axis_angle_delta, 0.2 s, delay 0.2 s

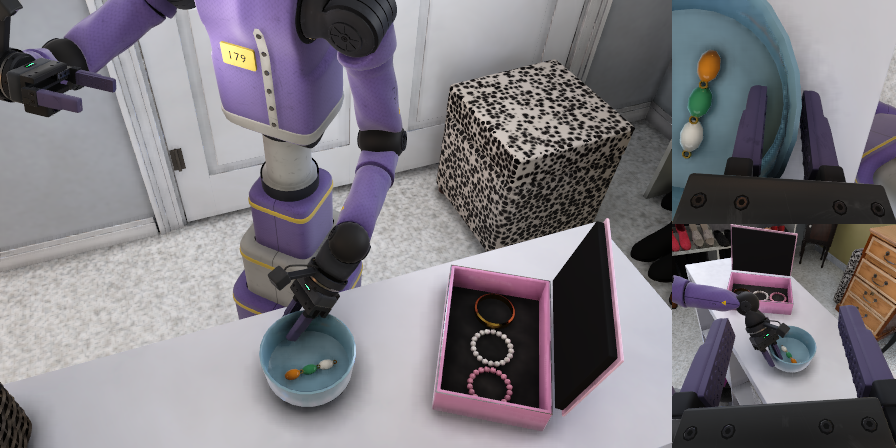R 349 -72 438, -19 98 -7, 94 20 27, 68. L 330 185 45, 59 -32 -74, -57 -81 -10, 21. Camera 799 510 904, -61 -31 -73, -45 89 -1

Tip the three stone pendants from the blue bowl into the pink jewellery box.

right position: 0.0 0.0 0.0; rotation: -0.14 -0.99 -0.07 0.1
left position: 0.0 0.0 0.1; gripper: 0.0
